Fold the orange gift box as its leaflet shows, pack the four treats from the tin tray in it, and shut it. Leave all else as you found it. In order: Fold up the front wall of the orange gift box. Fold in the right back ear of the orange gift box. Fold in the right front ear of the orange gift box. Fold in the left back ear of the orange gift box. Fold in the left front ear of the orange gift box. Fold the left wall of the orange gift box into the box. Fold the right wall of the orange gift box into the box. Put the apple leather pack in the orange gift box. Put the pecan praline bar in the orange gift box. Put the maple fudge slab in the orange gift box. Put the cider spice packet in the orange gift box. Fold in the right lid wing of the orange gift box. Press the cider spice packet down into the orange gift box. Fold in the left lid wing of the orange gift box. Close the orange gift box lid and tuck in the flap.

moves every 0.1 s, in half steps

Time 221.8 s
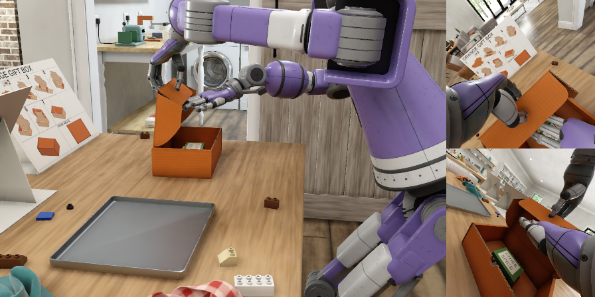C516 R486587613465592480420460455030t556604574i527643597m504653602r481644598e591559654 L462557611517598494593482469021t517466621i520429625m504431624r488427622e489508530

R564508553504482496500r502501499e554434530 Lt499497500i500514498m500505500r500510500
R572502566505482491500e555438520 Lt498503501i500509499m500503500
R570496571507482489500m500501499e551462504 Lt498505502i500506500m500500501
R561498582511478487500m500501498e530476503 Lt498505501i500503499m500498501
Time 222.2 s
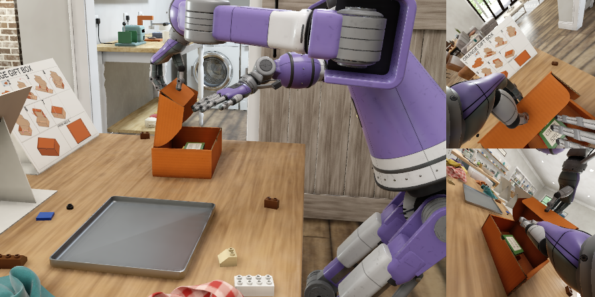C516 R501587628473594480424467443030t556604574i527643597m505654601r482645597e603548657 L462557611517598495593482469023t516473623i521434625m504434624r488436622e489508530

R547498593513472487500e505474511 Lt497504501
R526496590513474487500 L508508497501496510500t497503500i500500499
R510496575511478489500m500501498 L521518494504492522500t498503500i500499500m500499500
R501496562511482489500m500501498 L537528490508492535500t499502500i500498501m500499500e489516477
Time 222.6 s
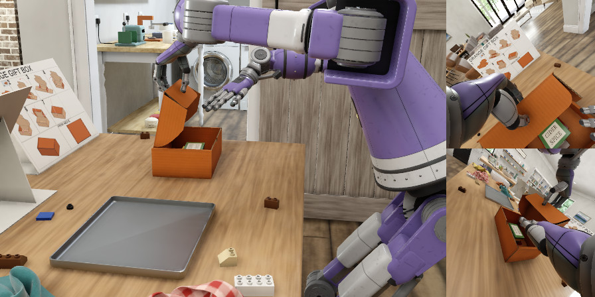C516 R506587644483597484433476430029t556604574i527643597m505652604r482645597e601543660 L465558611510599497595490472028t516477624i521435624m504433625r488437622e488508529

R498498559513482489500m500502497 L547534489511492543500t499504501i500492501m500494501r500489500e492536485
R497498561513482491500 L555538492513496549500t499507501i500488501m500491501r500486500e498556496
R497498543507488493500m500503496 L538528496510498535500t499507501i500489500e500546500
L518516498i500493500
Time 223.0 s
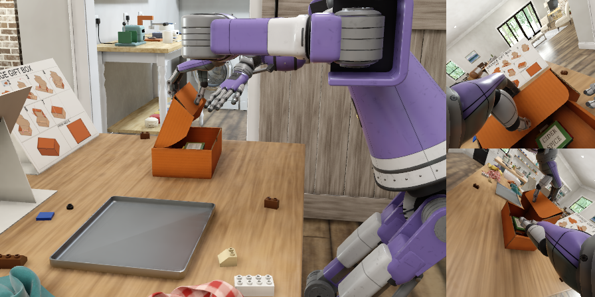C516 R506586655491599490441486421028t556604574i527643597m505651606r482645597e593535665 L473564609479598505595522476047t514484625i521421625m504423626r488423622e487516527

L502506500500500504500t500503500m500498499
Lt500501500i500502500
Li500504500
L500500500t500499500m500501500
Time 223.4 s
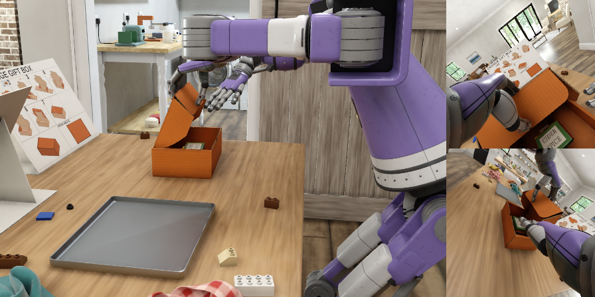C516 R506586655491599490441486421028t556604574i527643597m505651606r482645597e593535665 L473564609478597505594522476050t515486625i521421626m504422625r488423622e487517527

R498500520504494498500 L508506499503500508500e502518504
R496498553509484493500 L522518498506500521500t501498500i500503500e504542504
R494494571513480492500e446508504 L532528496508502531500t501497500i500504500e509560507
R493494567513480491500e445528496 L536532496508502535500e515568510
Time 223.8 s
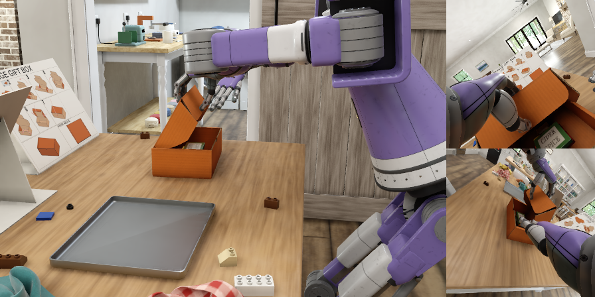C516 R506586666496600496449494414028t556604574i527643597m505651606r482645597e586534666 L477567608463592510589538476049t515486625i521421626m504422625r488423622e488524528

R493498549511484491500 L534532496510500535500t501496499i500504499m500501500e519568512
R495500529508490495500 L530530497510500531500i500505499e521562510
R499500512504496498500 L524528497507500527500e521554508
R500500504 L522526498505500526500t501496500m500502500e521552508
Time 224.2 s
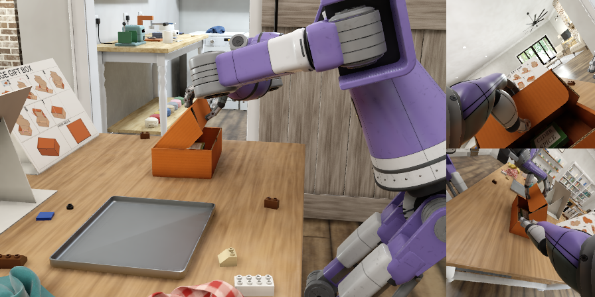C516 R505585672500600500455500411028t556604574i527643597m505651606r482645597e579537666 L482573608444582515579558479048t515485624i521421625m504422625r488423622e492537530

L522530498507500525500t501495500i500506499e523552508
L522538496507500529500e529556507
L524540495507500529500t501494500e533556506
L526540497507500525500e535556504
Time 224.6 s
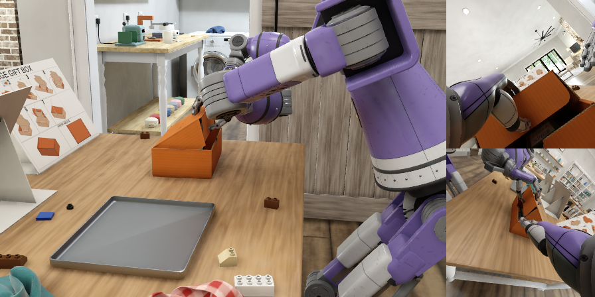C516 R505585672500600500455500411028t556604574i527643597m505651606r482645597e579537666 L487580607429568519566573483047t515484624i521422625m504423625r488423622e498548531

L520534498506500519500i500506500m500502500e530548501
L514522496504500514500t501495500i500507500e520532498
Lt501495500m500503500e512518497
L502504500
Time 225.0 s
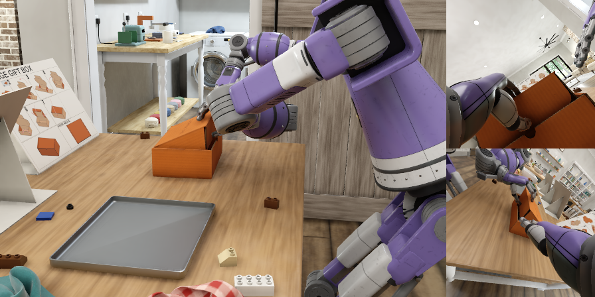C516 R505585672500600500455500411028t556604574i527643597m505651606r482645597e579537666 L489583607424562520560579484045t515484625i522423626m504423626r488423622e502555531

hold
Lt500494500i499506499
hold
L504500500497500492500t500498500i499502499m500498499r500496500
L508498499493500473500i500501499m500497499e504520481
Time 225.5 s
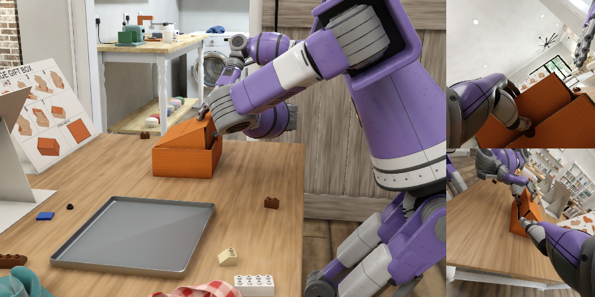C516 R505585672500600500455500411028t556604574i527643597m505651606r482645597e579537666 L489583607425564519562577484045t515483625i521423626m504423626r488422622e503555530

L510498501489502459500t500500499i500501499m500497499r500497500e513538472
L512500501489502455500e521542475
L512508501489500457500t500501500i500503500m500499500e527540485
L512522499490500463500t500503500e531540491
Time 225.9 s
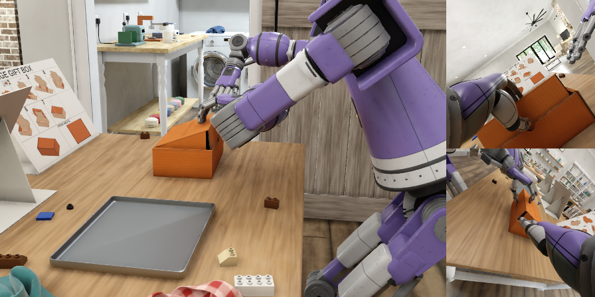C516 R505585672500600500455500411028t556604574i527643597m505651606r482645597e579537666 L492584607449585513582552478048t515484624i521421625m504420625r488419622e507563526

L508532499493500473500e527534491
L506534499496500480500
L506532499497500488500i500502500
L504530500m500501500
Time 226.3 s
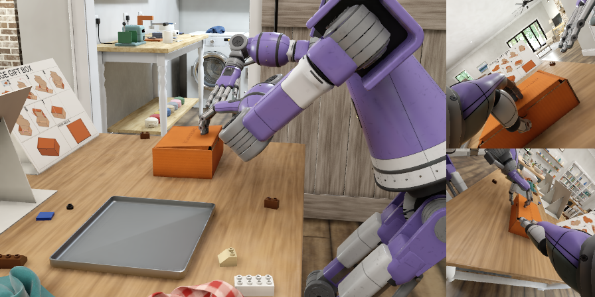C516 R505585672500600500455500411028t556604574i527643597m505651606r482645597e579537666 L494591606463593510589538476051t515486624i521421625m504419625r488419622e511569524

L502522500i500501500
L500512500
hold
hold
